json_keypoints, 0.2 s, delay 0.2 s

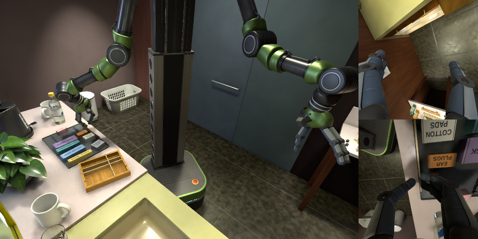R -51 -523 52, 0 0 -100, 49 -87 0, 10, tips 0 -14 146, 12 13 147, -12 13 147. L 727 220 305, 48 0 -88, -88 0 -48, 126, tips 0 75 145, 12 -74 147, -12 -74 147. Base. Camera 1002 -383 711, -78 32 -54, 35 94 6
{"right": {"points": [-50.2, -523.4, 171.8, -57.9, -510.6, 51.8, -43.4, -536.3, 51.8], "thumb": [0.0, -14.0, 145.7], "index": [11.5, 12.7, 146.7], "middle": [-11.5, 12.6, 146.5]}, "left": {"points": [669.6, 219.9, 410.4, 662.7, 220.0, 270.1, 791.1, 219.9, 339.8], "thumb": [0.0, 75.2, 145.4], "index": [11.5, -74.1, 146.5], "middle": [-11.5, -74.1, 146.5]}, "base": [0.0, 0.0, 0.000]}

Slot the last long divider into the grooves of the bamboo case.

{"right": {"points": [-50.4, -528.5, 151.5, -58.2, -515.4, 31.5, -43.4, -541.7, 31.5], "thumb": [0.0, -14.2, 145.8], "index": [11.5, 13.4, 146.5], "middle": [-11.5, 13.4, 146.3]}, "left": {"points": [669.6, 220.2, 410.2, 662.8, 220.2, 269.9, 791.1, 220.2, 339.8]}, "base": [-0.2, -0.1, 0.000]}
